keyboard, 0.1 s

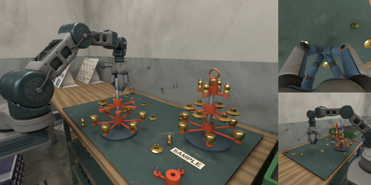R -116 218 890, -1 100 -1, 72 1 69, 12, tips 0 -17 156, 14 0 156, 0 14 156, -15 0 155. Base. Camera 339, 0 26 96, 100 1 0

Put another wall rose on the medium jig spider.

> d3 f6 w23 x10 thumb 0 3 -1 index -4 0 -2 middle 0 -4 -2 ring 4 0 -2
